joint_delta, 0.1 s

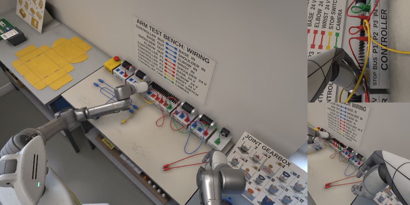R joints 72 98 -57 120 112 -52 26, 562 -331 1123, -12 32 -94, 93 37 0, 12, tips 15 31 134, 17 71 135, 7 47 80, -11 43 71. L joints 39 33 -35 78 4 -40 -2, 852 297 870, 61 44 -66, -72 66 -22, 0, tips 18 -40 122, 19 -61 123, 7 -49 67, -11 -47 60. Torso joints 681. Base. Camera 132 -455 2058, 44 42 -79, 69 -73 0

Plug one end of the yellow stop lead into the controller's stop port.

R501497500497500497500499t500500500i500500500m500500500r500499500 L497495498487495509500501t504468482i507530479m500500500r500500499 T499 B500500500
